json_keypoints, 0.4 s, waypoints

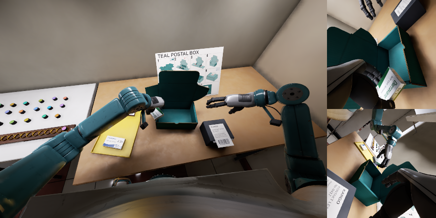R 396 -303 1001, 32 17 -93, 26 93 25, 96, tips 15 -12 123, 21 105 124, 4 106 126. L 453 8 955, 27 18 -94, -49 87 3, 50, tips 15 -15 124, 21 -80 125, 4 -80 125. Base. Head -6 54. Camera 121 -7 1417, 59 -6 -81, -10 -99 0
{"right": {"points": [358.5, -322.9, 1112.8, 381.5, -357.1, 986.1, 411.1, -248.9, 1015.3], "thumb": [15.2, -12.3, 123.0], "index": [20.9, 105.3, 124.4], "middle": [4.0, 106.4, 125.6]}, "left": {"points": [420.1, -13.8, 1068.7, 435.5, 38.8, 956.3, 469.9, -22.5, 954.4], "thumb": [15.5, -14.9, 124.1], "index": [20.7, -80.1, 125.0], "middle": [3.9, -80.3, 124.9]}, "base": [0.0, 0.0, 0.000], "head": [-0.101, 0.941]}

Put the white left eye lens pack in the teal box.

{"right": {"points": [358.5, -323.1, 1112.7, 381.5, -357.2, 985.9, 411.2, -248.9, 1015.2], "thumb": [15.2, -12.7, 123.3], "index": [21.0, 105.4, 124.4], "middle": [4.1, 106.5, 125.8]}, "left": {"points": [419.2, -93.5, 1064.1, 456.8, -64.2, 950.6, 457.5, -119.7, 950.1], "thumb": [16.3, -30.1, 122.0], "index": [20.6, -69.9, 124.1], "middle": [4.1, -74.0, 123.8]}}
